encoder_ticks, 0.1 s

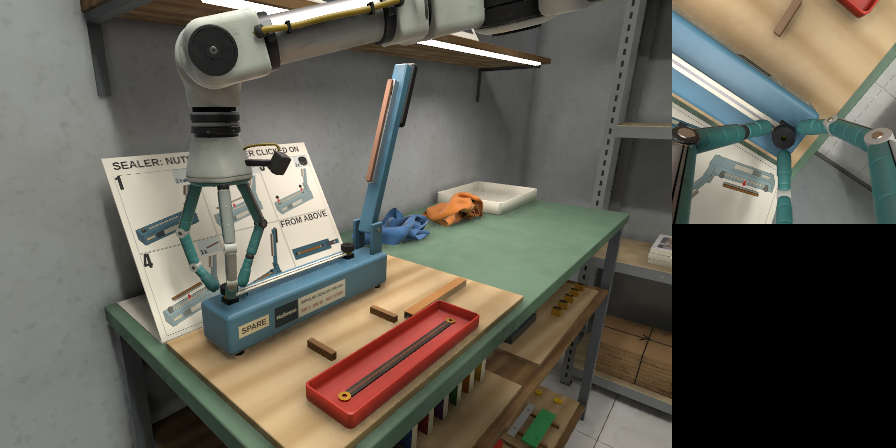R joints 93 25 -105 84 93 -76 -33, 653 -93 105, 0 0 -100, -3 100 0, 29, tips 0 -21 200, 18 11 199, -18 11 199. Torso joints 411. Camera 198 204 342, 63 -73 -28, -76 -65 0
3101,2329,853,3006,3106,1183,1673,29,0,-21,200,18,11,199,-18,11,199,411

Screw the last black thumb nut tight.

3097,2328,859,3004,3102,1178,1246,29,0,-21,200,18,11,199,-17,10,200,410
